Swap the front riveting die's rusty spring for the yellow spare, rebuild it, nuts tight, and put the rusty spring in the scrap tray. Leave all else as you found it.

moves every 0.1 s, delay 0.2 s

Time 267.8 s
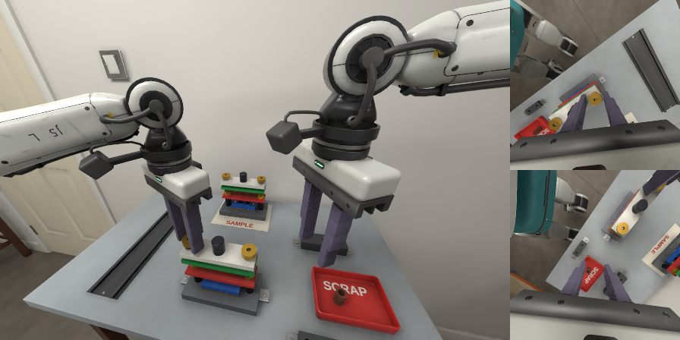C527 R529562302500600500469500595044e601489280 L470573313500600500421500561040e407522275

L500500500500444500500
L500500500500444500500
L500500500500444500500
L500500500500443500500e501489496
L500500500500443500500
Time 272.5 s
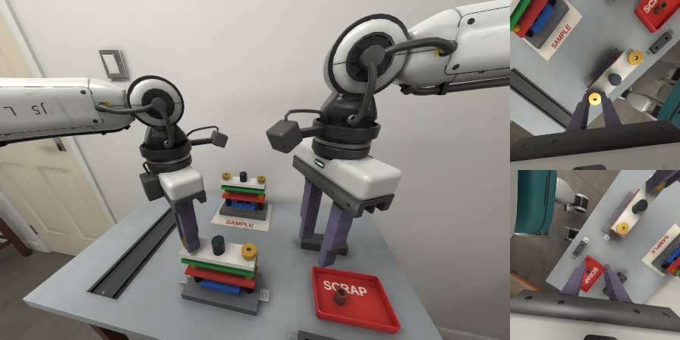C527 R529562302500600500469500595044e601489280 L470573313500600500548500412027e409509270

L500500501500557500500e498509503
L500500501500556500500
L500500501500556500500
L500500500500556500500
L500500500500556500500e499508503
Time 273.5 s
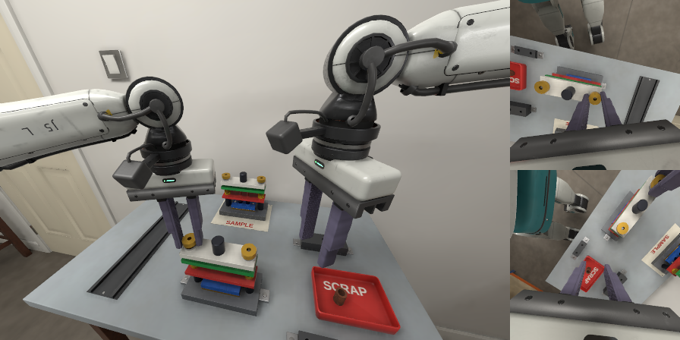C527 R529562302500600500469500595044e601489280 L470573313500600500400500504027e407520274

L500500500499533500500
L500500500500512500500
hold
hold
hold
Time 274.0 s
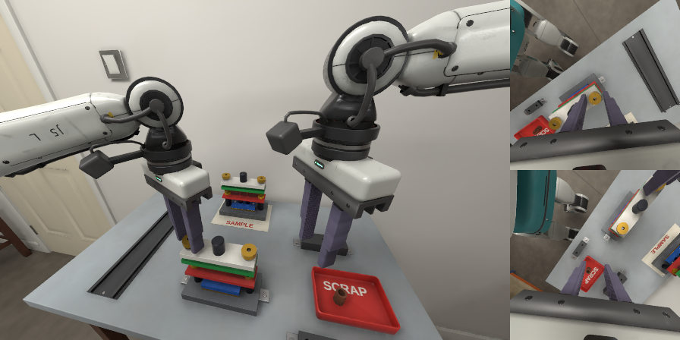C527 R529562302500600500469500595044e601489280 L470573313500600500421500561040e407523275

L500500500500476500500
L500500500500453500500e500491497
L500500500500444500500
L500500500500444500500
L500500500500444500500
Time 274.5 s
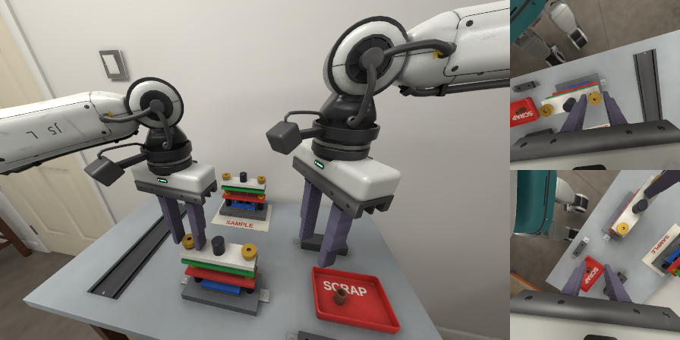C527 R529562302500600500469500595044e601489280 L470573313500600500401500510040e407520274

L501500500500444499500e500490496
L500500500500443500500
L500500500500443500500
L500500500500444500500
L500500500500444500500e500488494
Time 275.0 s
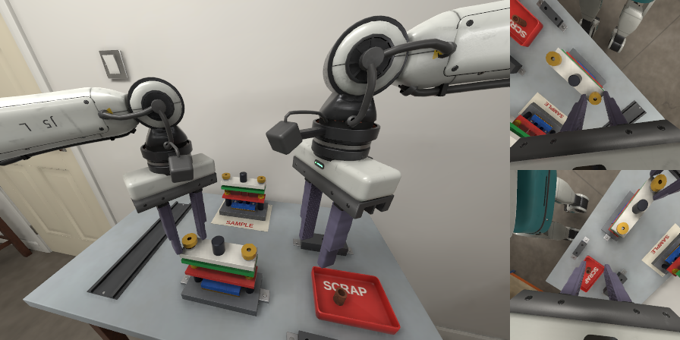C527 R529562302500600500469500595044e601489280 L470573313500600500443500418040e408515272

L500499500500444500500
L500500500501444500500
L500500500501444500500
L500500500500444500500e502487494
L500500499500444500500
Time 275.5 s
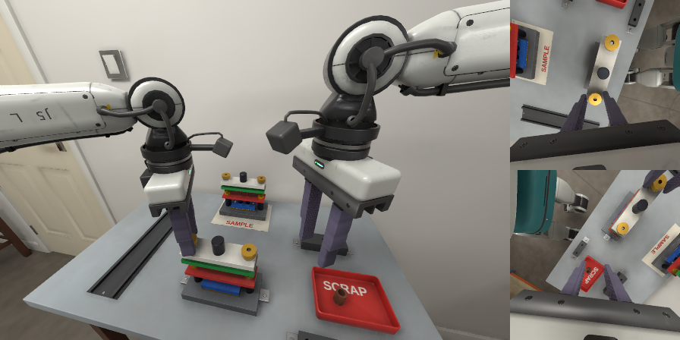C527 R529562302500600500469500595044e601489280 L470573313500600500543500410040e409509270

L500500500500443500500
L500500500500443500500
L500500500500444500500e505486493
L500499500501444500500
L500499500501444500500
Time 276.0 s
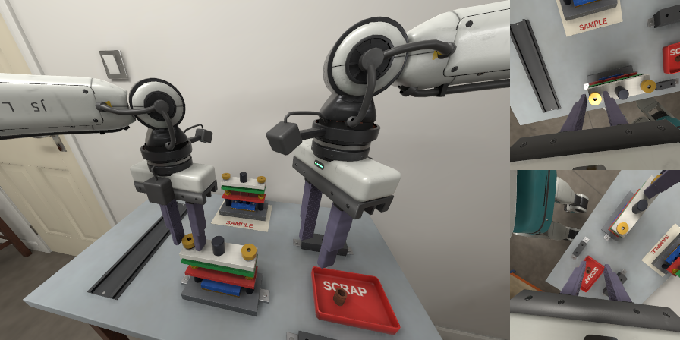C527 R529563302500600500469500595044e601489280 L470573313500600500600500493040e411502267

L500500500500444500500
L500501500500444500500e509485492
L500500500500444500500
L500499500500444500500
L500500500500444500500
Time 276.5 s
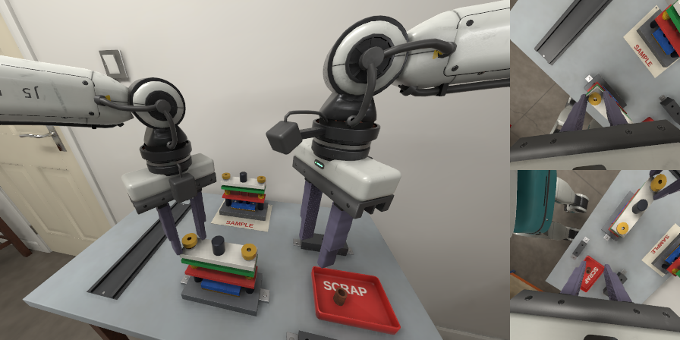C527 R529562302500600500469500595044e600489280 L470573313500600500555500583040e415494263

L500500500500448500460
L500500500500467500500
L500500500500488500500
L500500500
hold
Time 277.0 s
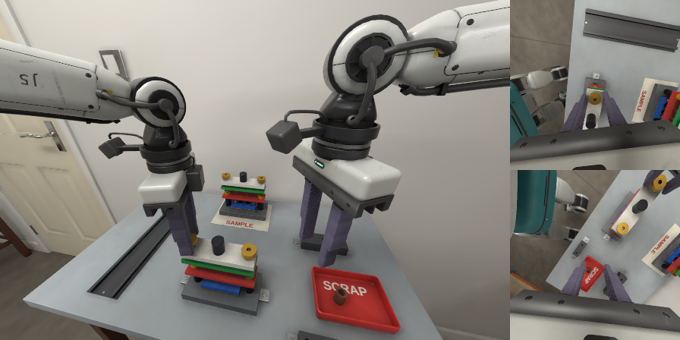C527 R529562302500600500469500595044e601489280 L470573313500600500486500599027e419489260

hold
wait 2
L500500500500523500500e496504502
L500500500500547500500
L500500500500556500500
L500500500500556500500
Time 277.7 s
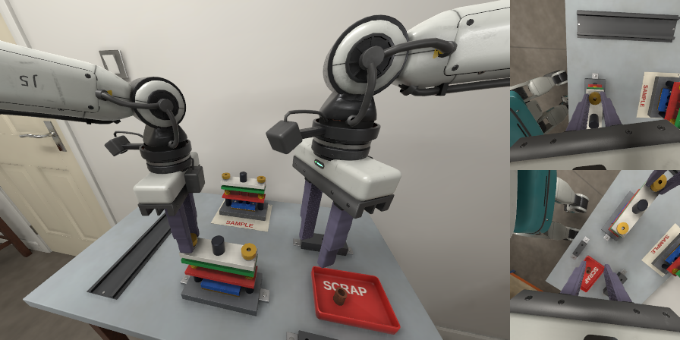C527 R529562302500600500469500595044e601489280 L470573313500600500521500598027e417491261

L499500500500556500500
L499500500500556500500e492513507
L499500500500556500500
L499500500500556500500
L499500500500557500500
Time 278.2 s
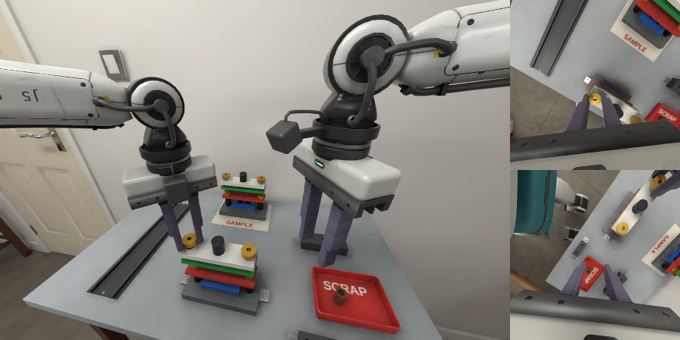C527 R529562302500600500469500595044e600489280 L470573313500600500595500530027e412500265

L499500500500557500500e495512506
R500500500 L499500500500556500500
L499500500500556500500
L499500500500556500500
L499500500500556500500e498510504
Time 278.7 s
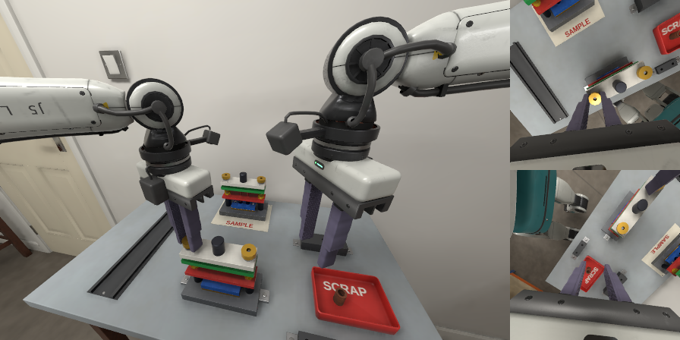C527 R529563302500600500469500595044e601489280 L470573313500600500573500432027e409507269

L499500500500556500500
L499500500500556500500
L499500500500557500500
L500500500500557500500
L500500500500556500500e500508504
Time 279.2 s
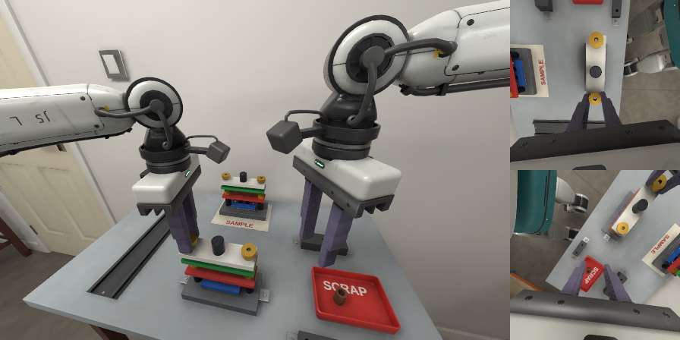C527 R529562302500600500469500595044e600489280 L470573313500600500476500403027e407513271

L500500500500556500500
L500500500500557500500
L500500500500557500500
L500500500500556500500e499507502
L500500500500556500500
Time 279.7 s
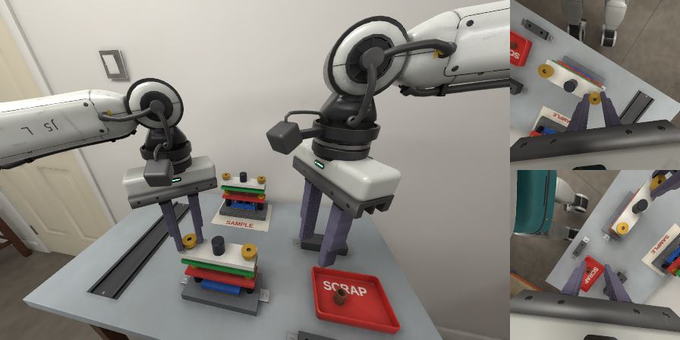C527 R529562302500600500469500595044e601489280 L470573313500600500404500473027e407519274

L500500500500556500500
L500500500500553500513
L500500500500533500500
L500500500500512500500
hold
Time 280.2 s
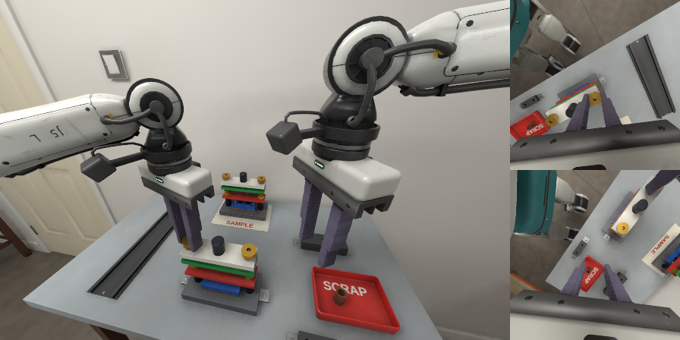C527 R529562302500600500469500595044e601489280 L470573313500600500420500559037e407523275

hold
hold
L500500500500476500500e499493497
L500500500500453500500
L500500500500444500500
L500500500500444500500
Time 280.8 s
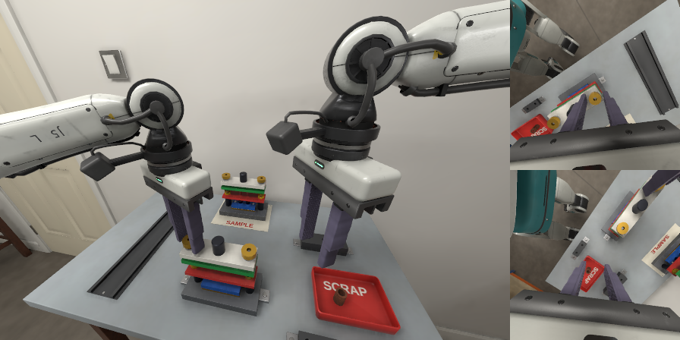C527 R529562302500600500469500595044e601489280 L470573313500600500408500540040e407521274

L500500500500444500500
L500500500500444500500e499489495
L500500500500443500500
L500499500501443500500
L500500500500444500500
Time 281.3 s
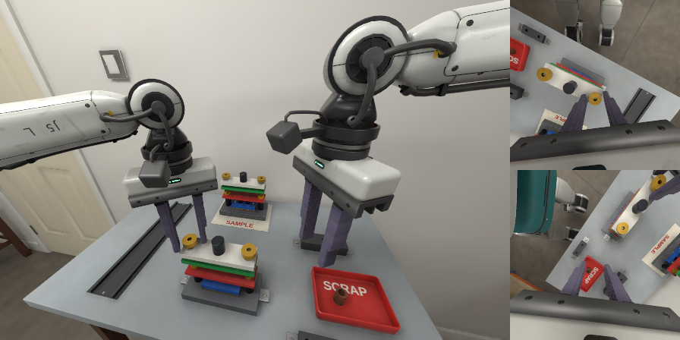C527 R529562302500600500469500595044e601489280 L470573313499600500420499440040e408516273

L500500500500444499500
L500500500500444500500e501487494
L500500500500444500500
L501500500500444500500
L500500500500444500500
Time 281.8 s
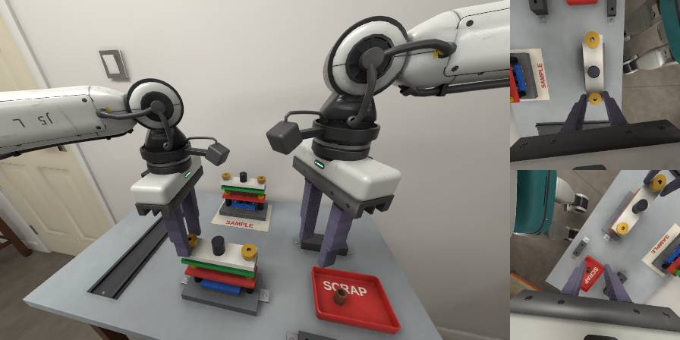C527 R529562302500600500469500595044e601489280 L470573313500600500512500401040e408510270

L499500500500443500500
L500499500501443500500e504486494
L500500500500444500500
L500500500500444500500
L500500500500444500500e506485493
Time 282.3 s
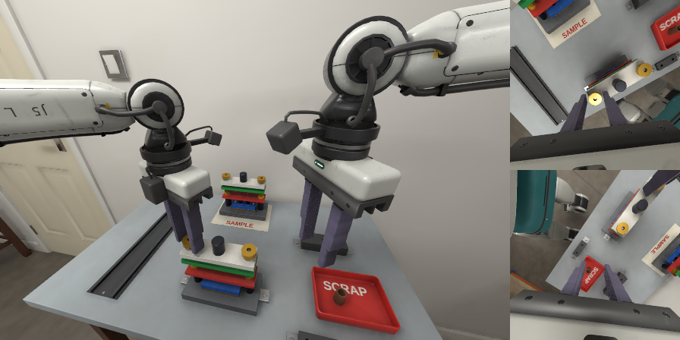C527 R529562302500600500469500595044e601489280 L470573313500600500593500463040e410504268

L500500499500444500500
L500500500500444500500
L500500500500444500500
L500499500500444500500
L501500500500444500500e512483491
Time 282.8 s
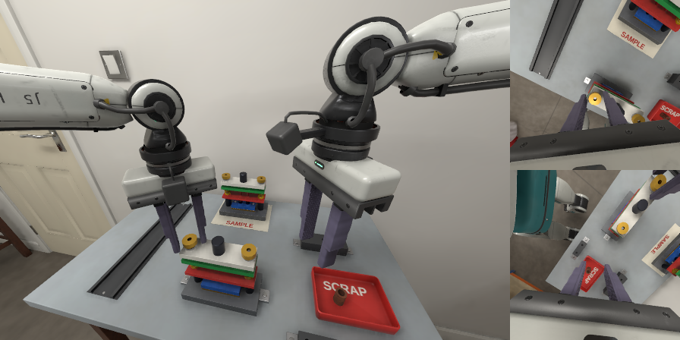C527 R529563302500600500469500595044e601489280 L470573313500600500578500562040e413497264

L501500500500444500500
L500499500500447500460
L499500500500467500500
hold
L500500500500499500500
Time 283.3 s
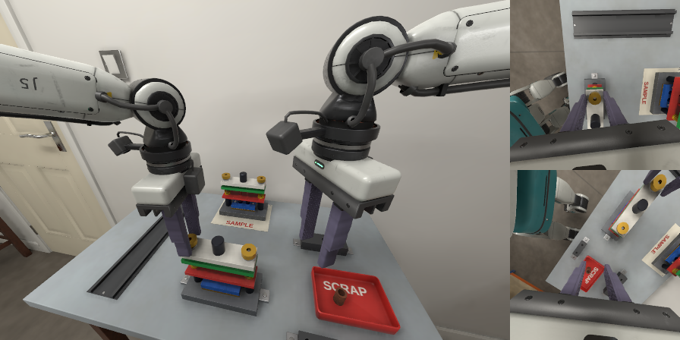C527 R529562302500600500469500595044e601489280 L470573313500600500490500600040e419489260

hold
hold
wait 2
L500500500500523500500
L500500500500547500500
L500500500500556500500
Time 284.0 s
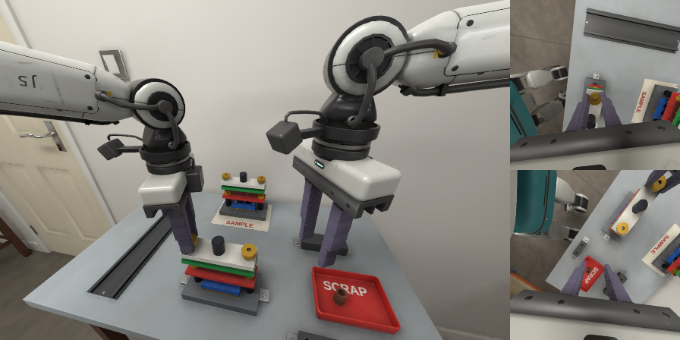C527 R529562302500600500469500595044e601489280 L470573313500600500500500600027e418490261

L500500500500556500500
L500500500500556500500
L500500500500556500500e494512507
L500500500500556500500
L500500500500556500500
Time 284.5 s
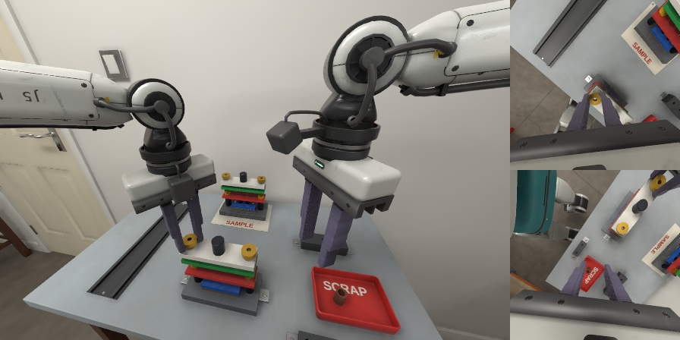C527 R529562302500600500469500595044e601489280 L470573313500600500587500550027e412499265

L500500500500556500500
L500500500500557500500
L500500500500557500500e497511505
L500500500500556500500
L500500500500556500500
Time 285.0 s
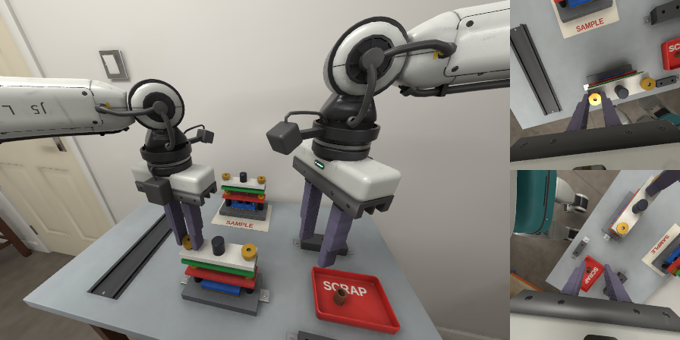C527 R529562302500600500469500595044e601489280 L470573313500600500586500448027e409506269

L500500500500556500500
L500500500500556500500
L500500500500556500500e498509504
L500500500500557500500
L500500500500557500500
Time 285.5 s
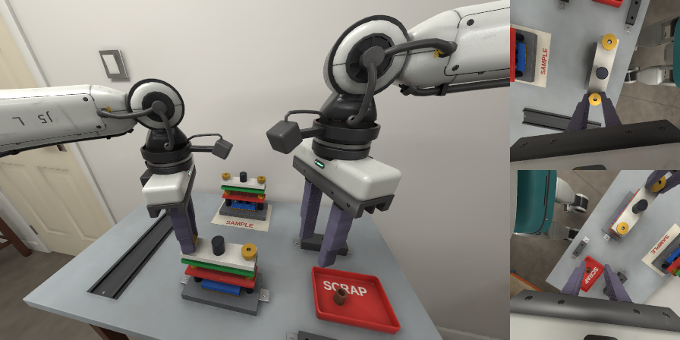C527 R529562302500600500469500595044e601489280 L470573313500600500498500400027e408513271

L500500500500556500500
L500500500500556500500e499509503
L500500500500557500500
L500500500500557500500
L500500500500556500500e500508503
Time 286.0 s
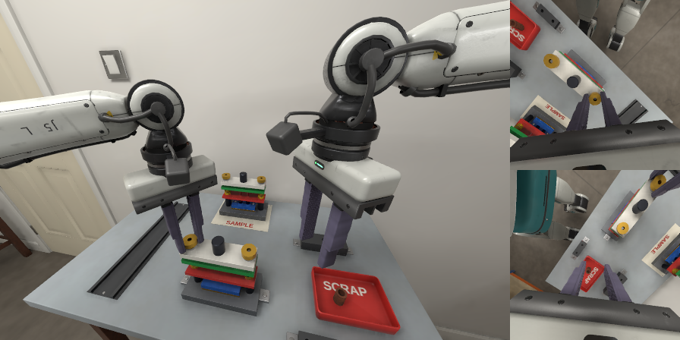C527 R529563302500600500469500595044e601489280 L470573313500600500412500453027e407518273

L500500500500556500500
L500500500500557500500
L500500500500553500513e500506502
L501500500500533500500
hold
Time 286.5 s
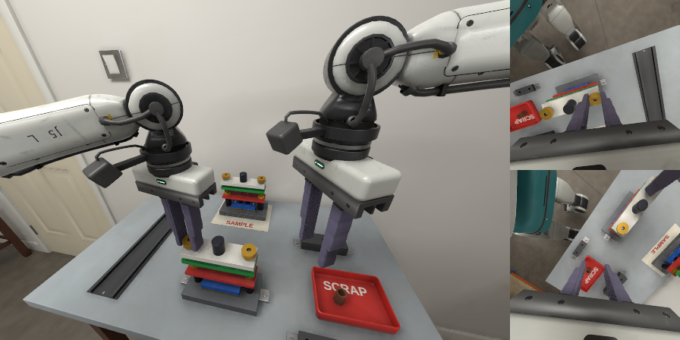C527 R529562302500600500469500595044e601489280 L470573313500600500415500552027e407523275

L501500500500502500500
hold
hold
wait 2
L500500500500476500500
L499500500500453500500
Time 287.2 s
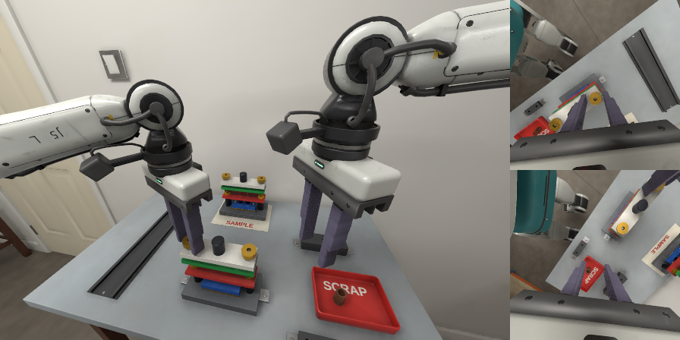C527 R529562302500600500469500595044e601489280 L470573313500600500421500561040e407523275

L499500500500444500500
L500500500500444500500e500489496
L500500500500444500500
L500500500500444500500
L500500500500443499500
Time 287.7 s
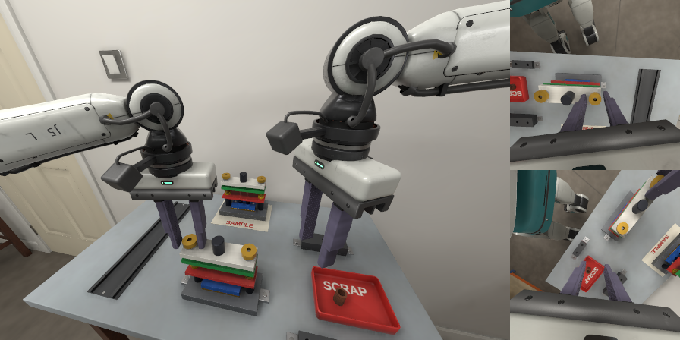C527 R529562302500600500469500595044e601489280 L470573313499600500402499479040e407518274

L500500500500443499500
L500500500500444500500e501488495
L500500500500444500500
L500500500500444500500
L500500500500444500500
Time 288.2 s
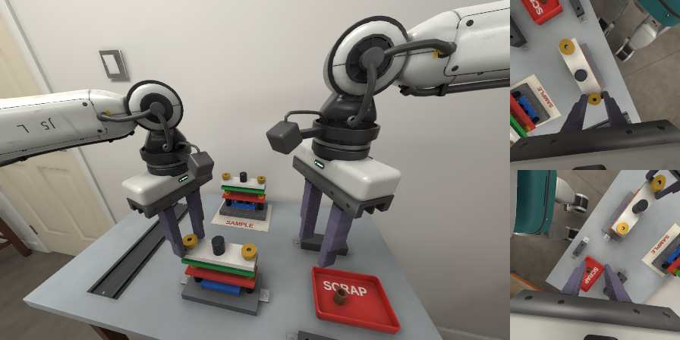C527 R529562302500600500469500595044e601489280 L470573313500600500471500404040e408513271

L500499500500444500500e503487495
L500499500500444500500
L500500500500444500500
L500500500501443500500
L500500500500443500500e504486494
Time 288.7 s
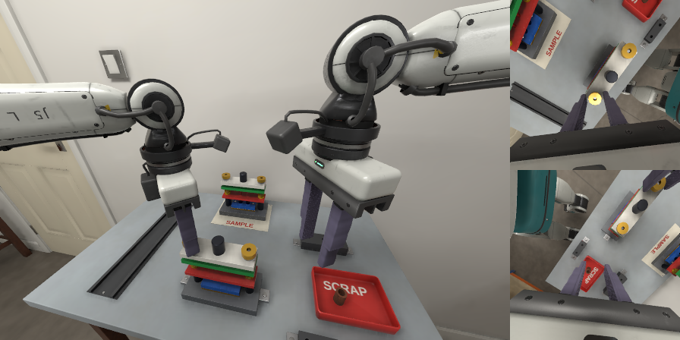C527 R529562302500600500469500595044e601489280 L470573313500600500569500427040e409507269

L500500500500444500500
L500500500500444500500
L500500500500444500500
L500500500500444500500e508485493
L500500500500444500500
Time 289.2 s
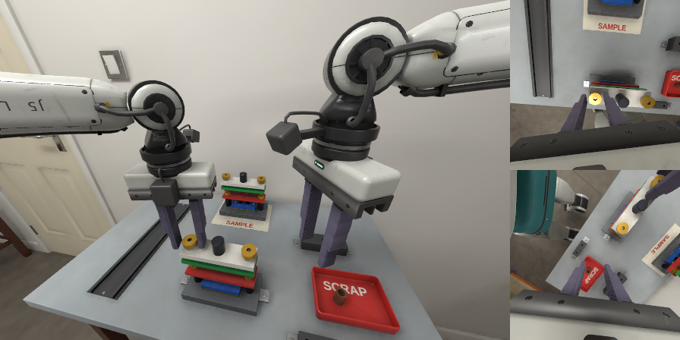C527 R529563302500600500469500595044e601489280 L470574313500600500597500525040e411501266

L500499500500444500500
L500500500500444500500
L500500500500444500500
L500500500500447500460e513484492
L500500500500467500500
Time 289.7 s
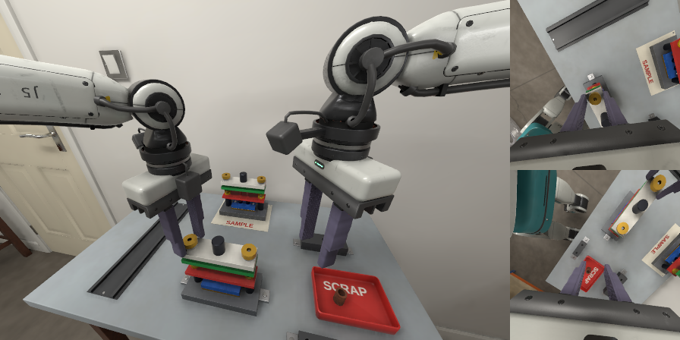C527 R529562302500600500469500595044e601489280 L470574313500600500526500596040e416493262

L500500500500488500500
hold
hold
hold
hold
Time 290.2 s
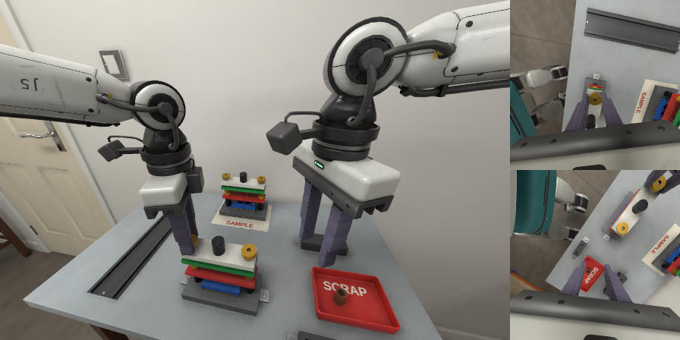C527 R529563302500600500469500595044e601489280 L470574313500600500486500599027e418490260

hold
R500500500500476500500 L500499500500523500500
R500500500500453500500 L500500500500546500500
R500500501500445500500 L500500500500555500500
R500500500500444500500e503513511 L500500500500555500500
R500500500500444500500 L500500500500555500500
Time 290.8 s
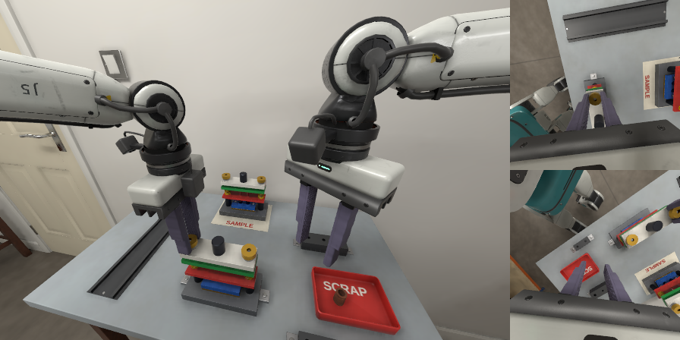C527 R529562302500600500424500565044e602494284 L470574313500600500539500592027e415494263

R500500500500444500500 L500500500500555500500
R500500500500444500500 L500500500500555500500e494512506
R500500499500444500500 L500500500500554500500
R500500500500444500500e501511508 L500500500500555500500
R500500500500444500500 L500500500500555500500
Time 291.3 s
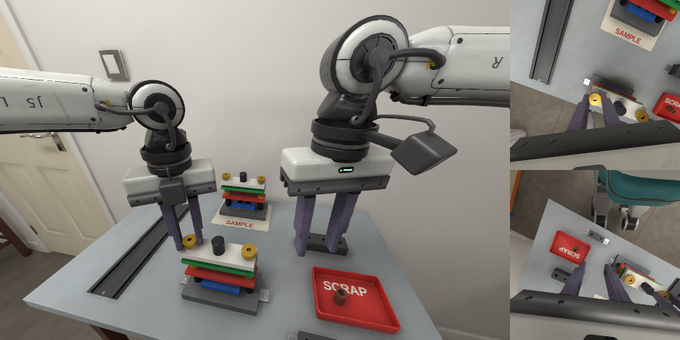C527 R529562302500600500406500466044e602501290 L470574313500600500599500514027e411502267

R500500500500444500500 L500500500500555500500
R500501500500444500500e501512508 L500500500500555500500e497510505
R500500500500444500500 L500500500500555500500
R500500500500444500500 L500500500500555500500
R500500500499444500500e499511507 L500500500500555500500
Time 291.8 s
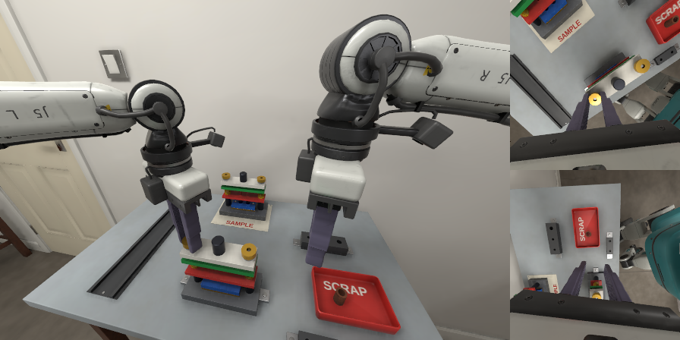C527 R529562302500600501483501401044e602508295 L470574313500600500563500422027e409509270

R500500500499444500500 L500500500500555500500
R500500500500444500500 L500500500500555500500e498508503
R500501500500444500500 L500500500500555500500
R500500499500444500500e497510507 L500500500500555500500
R500500500500444500500 L500500500500555500500
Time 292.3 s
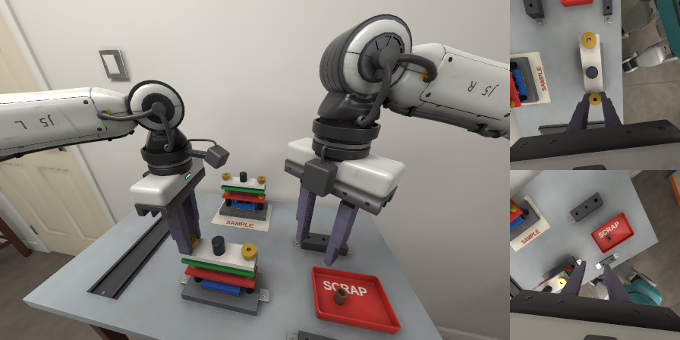C527 R529562302500600500577500437044e602514299 L470574313500600500466500406027e408514272

R500500500500444500500e499501501 L500500500500556500500
R500501500500444500500 L500500500500558500500
R500500500500444500500e499498499 L500500500500557500500
R500500500500444500500e499500500 L500500500500552500500
R500499500500444500500 L500500499500533500500
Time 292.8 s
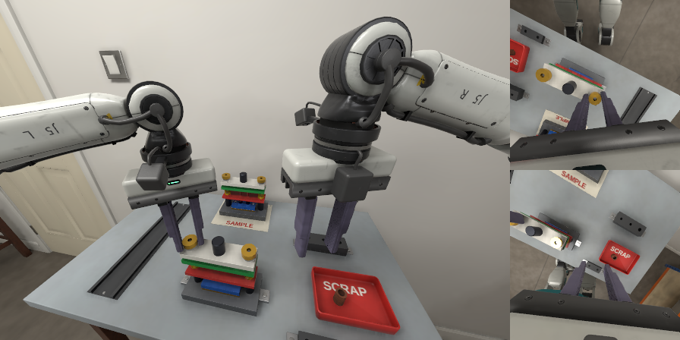C527 R529563302500600500593500536044e601517300 L470574313500600500402500480028e407520274

R500500500500448500500e497508505
R500500500500467500500
R500500500 L500500500500502500500
hold
hold
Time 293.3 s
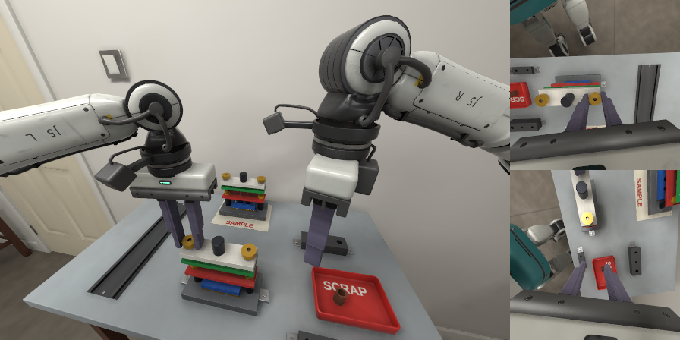C527 R529562302500600499547501588044e600519302 L470574313500600500400500508029e407521274

L500500500500501500515
hold
hold
hold
hold
hold
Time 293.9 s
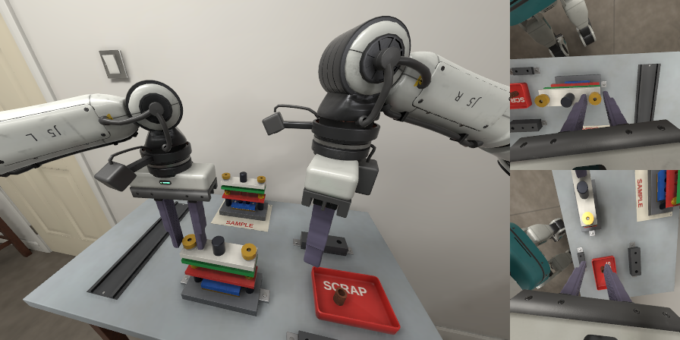C527 R529562302500600500547500588044e600519302 L470574313500600500400500509044e407521274

R498500500 L500499500
R488499502 L500489500
R476498505500499500500 L499478500500500500526e504485497
R460499508 L493471501e501476491
R449501510500499500500 L485470503e498474487
R449506510 L468473507e489478481
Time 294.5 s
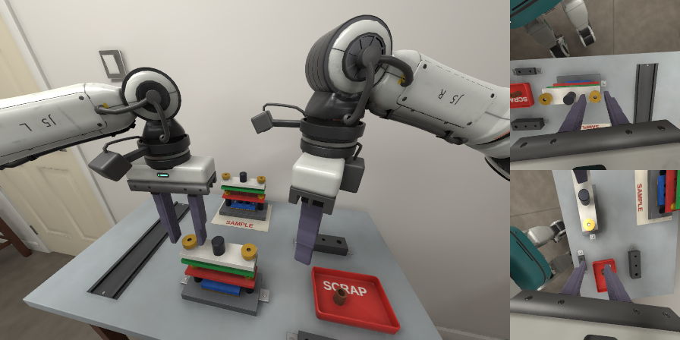C527 R519562304500600499547501588044e590517306 L469566313500600500400500510044e408516273

R457511509501499500500 L454478509e482488481
R474518506 L452485509e480498484
R488523503 L459493508e484502489
R497521501 L472497506
R500516500500500501460 L483498504
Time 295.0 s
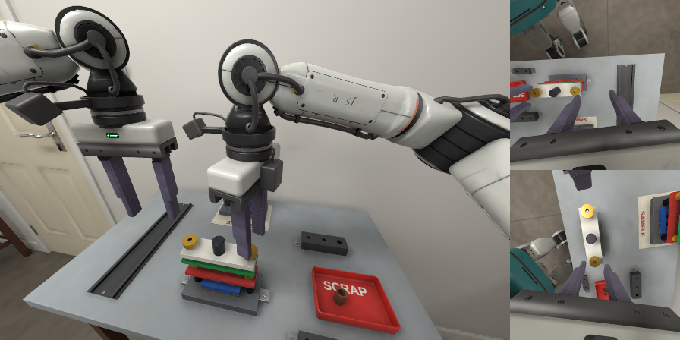C527 R501568307501600500546500589044e573517310 L450556317501600500400501509070e400510264

R501508500500500501460 L491500502
R500503500500500501460
hold
hold
R501499500500500500473
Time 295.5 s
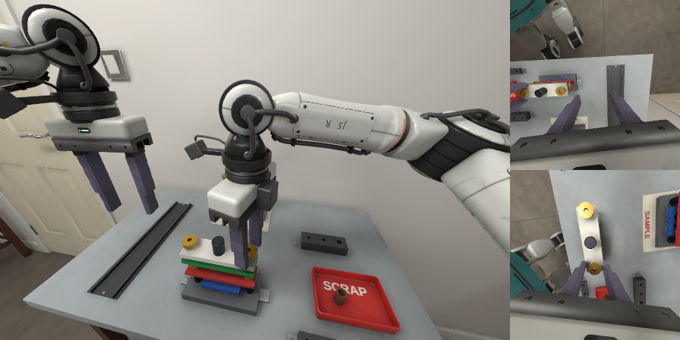C527 R500574307500600500546500589038e574520311 L443555318500600500400500509070e398511263

hold
hold
R501500500500523499500
R501500500500546499500
R501500500500555500500e502487495
R501500500500555500500
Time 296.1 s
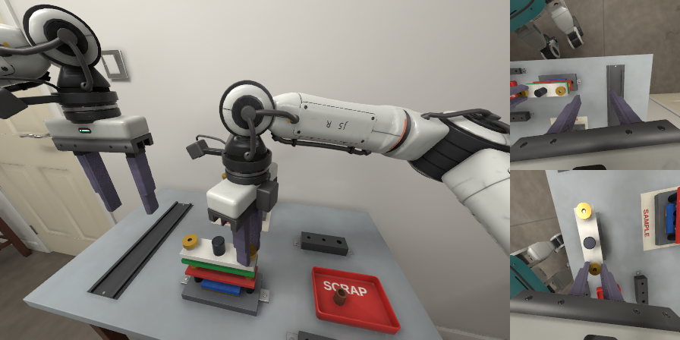C527 R500574307500600500565500576027e574519311 L443555318500600500400500509070e398511263

R501500500500555500500
R501500500500556500500e501486494
R501500500500556500500
R501500500500556500500
R501500499499556500500e501486493
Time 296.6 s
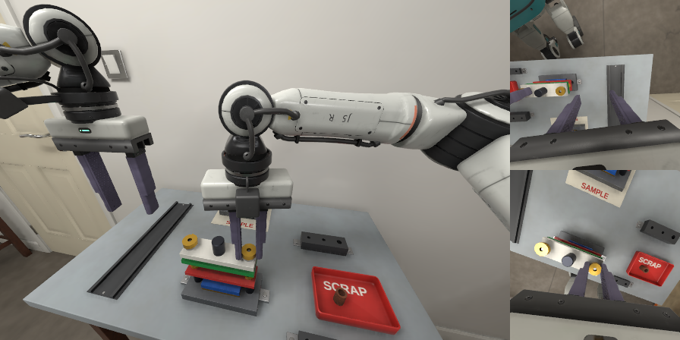C527 R500574308500600500599500484027e575511308 L443555318500600500400500509070e398511263

R501500499500556500500
R500500499500556500500
R500500499500556500500
R500500499500556500500e499484491
R500500499500556500500
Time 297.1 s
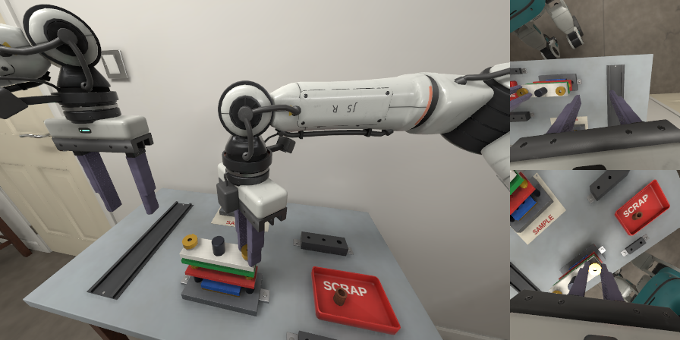C527 R500574307500600500536500407027e576505304 L443555318500600500400500509070e398511263

R500500499500556500500
R500500500500552500500e497485489
R500500500500533500500
R500499500500514500500
hold
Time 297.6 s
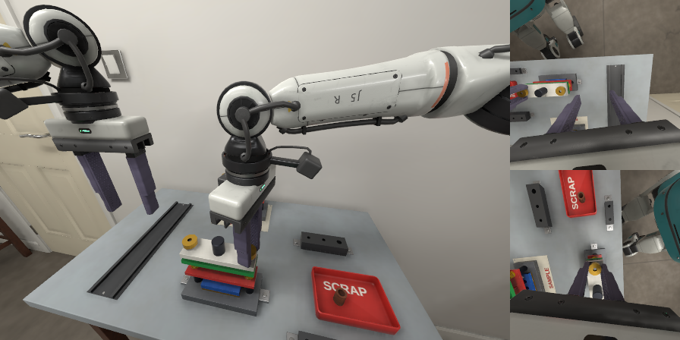C527 R500574307500600500445500417029e575497299 L443555318500600500400500509070e398511263

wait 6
R500498500500501500515
hold
hold
hold
R500499500
hold
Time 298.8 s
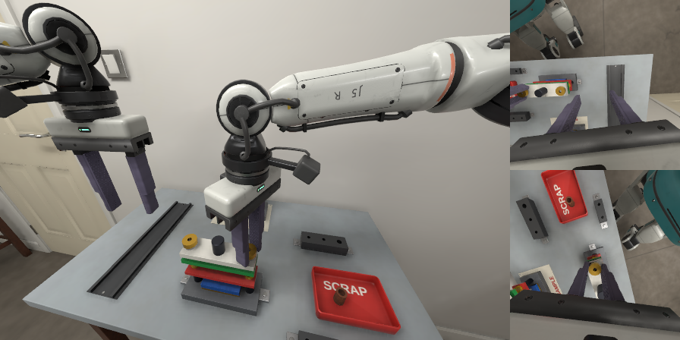C527 R500573307500600500440500420044e575497299 L443555318500600500400500509070e398511263

R500495500
R500483499
R503473498500500500526
R510466498
R522466494
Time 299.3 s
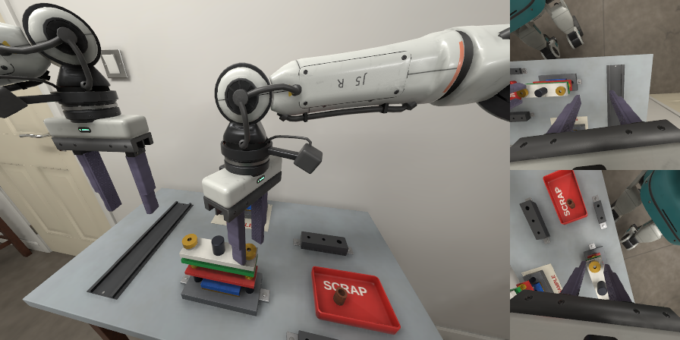C527 R501566307500600500440500420044e575495297 L443555318500600500400500509070e398511263

R538469489
R545476487e542497481
R543484487e539501482
R534492490e530504487
R523496493
